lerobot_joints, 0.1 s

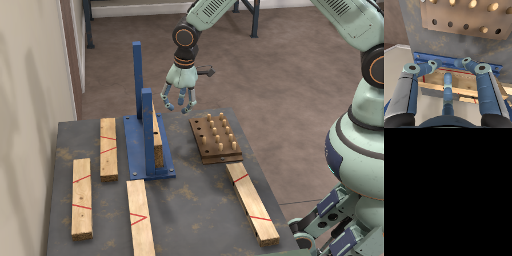R joints 15 33 100 -2 32 -90, 501 -158 120, 10 -8 -99, 24 97 -6, 29, tips 0 -22 146, 20 12 147, -19 11 146. Torso joints 270. Base. Camera 488 1095 876, -2 -83 -56, -100 2 1
{"j1.pos": 15.5, "j2.pos": 33.0, "j3.pos": 100.1, "j4.pos": -1.7, "j5.pos": 32.2, "j6.pos": -90.2, "grip.pos": 20, "thumb_x.pos": 0.0, "thumb_y.pos": -22.3, "thumb_z.pos": 146.3, "index_x.pos": 20.0, "index_y.pos": 11.5, "index_z.pos": 146.6, "middle_x.pos": -19.1, "middle_y.pos": 10.9, "middle_z.pos": 146.5, "t1.pos": 270.0, "forward.pos": 0.0, "left.pos": 0.0, "turn_left.pos": 0.0}

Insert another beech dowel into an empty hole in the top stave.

{"j1.pos": 14.1, "j2.pos": 31.4, "j3.pos": 107.3, "j4.pos": 1.4, "j5.pos": 30.3, "j6.pos": -88.0, "grip.pos": 20, "thumb_x.pos": 0.0, "thumb_y.pos": -22.4, "thumb_z.pos": 146.2, "index_x.pos": 20.3, "index_y.pos": 11.3, "index_z.pos": 146.2, "middle_x.pos": -19.3, "middle_y.pos": 11.1, "middle_z.pos": 146.6, "t1.pos": 270.0, "forward.pos": -0.2, "left.pos": 0.0, "turn_left.pos": 0.0}
